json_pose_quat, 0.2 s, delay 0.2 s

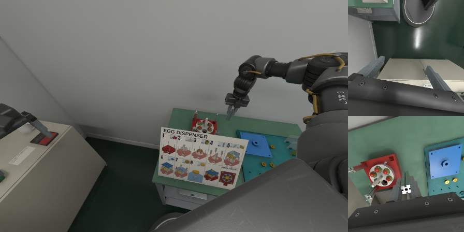R 495 -553 230, 0 1 -100, -55 -84 -1, 20. L 430 279 461, 0 0 -100, -71 71 0, 110. Base. Camera 124 -31 774, 63 -26 -73, -38 -93 0
{"right": {"position": [0.495, -0.553, 0.230], "rotation": [0.003, -0.958, 0.285, 0.002], "gripper": 0.020}, "left": {"position": [0.430, 0.279, 0.461], "rotation": [0.000, 0.383, -0.924, -0.002], "gripper": 0.110}, "base": [0.000, 0.000, 0.000]}

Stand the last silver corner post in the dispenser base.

{"right": {"position": [0.566, -0.528, 0.239], "rotation": [-0.002, -0.958, 0.285, -0.002], "gripper": 0.000}, "left": {"position": [0.430, 0.280, 0.461], "rotation": [0.001, 0.383, -0.924, -0.001]}}
